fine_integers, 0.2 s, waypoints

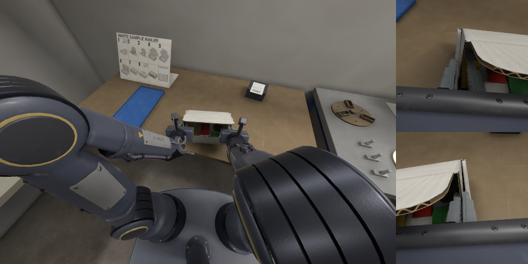R 438 -108 108, 86 0 -52, -2 -100 -4, 2. L 434 113 111, 86 0 -51, 1 -100 2, 18. Base. Head 6 54. Camera 44 7 614, 58 6 -81, 10 -99 0
43833,-10775,10830,-27126,650,-15295,204,43400,11290,11102,27250,286,15467,1805,0,0,0,1002,9511

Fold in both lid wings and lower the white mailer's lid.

43818,-10785,10771,-27150,674,-15284,17,41181,11968,12534,27222,288,15463,1911,1,0,2,1004,9509
